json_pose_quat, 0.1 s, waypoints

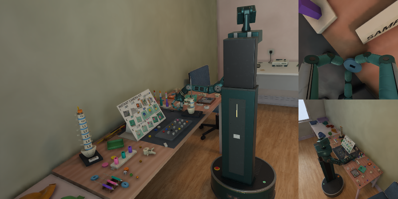R -16 581 8, -8 19 -98, 37 -91 -21, 36, tips 0 -23 134, 24 14 137, -24 14 137. Base. Camera -1733 -424 841, 74 58 -33, 58 -81 -12
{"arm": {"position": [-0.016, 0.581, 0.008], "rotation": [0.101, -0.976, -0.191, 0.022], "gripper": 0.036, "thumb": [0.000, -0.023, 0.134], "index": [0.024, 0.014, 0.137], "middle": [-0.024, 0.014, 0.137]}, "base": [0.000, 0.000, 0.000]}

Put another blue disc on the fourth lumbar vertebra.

{"arm": {"position": [-0.016, 0.581, 0.078], "rotation": [0.100, -0.977, -0.188, 0.018], "gripper": 0.021, "thumb": [0.000, -0.023, 0.133], "index": [0.015, 0.009, 0.132], "middle": [-0.015, 0.009, 0.132]}, "base": [0.001, 0.000, 0.000]}
